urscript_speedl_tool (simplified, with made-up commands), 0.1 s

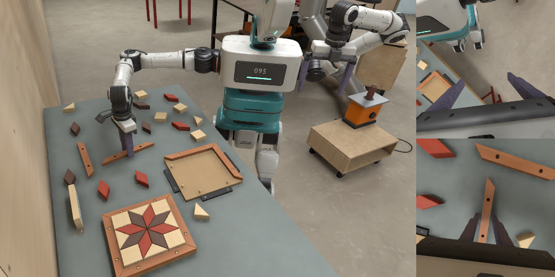R -288 782 896, 0 100 0, -60 0 80, 40. L 415 485 916, 0 100 0, 100 0 -9, 128. Base. Camera 1657, 3 62 79, 100 -4 0

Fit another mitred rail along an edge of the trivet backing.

right: speedl(in_tool([0.000, 0.000, 0.000, 0.00, 0.00, 0.00]), a=5)
right: rq_move(229)
left: speedl(in_tool([0.000, 0.000, 0.000, 0.00, 0.00, 0.00]), a=5)
left: rq_move(0)
set_base([0.000, 0.000, 0.00])
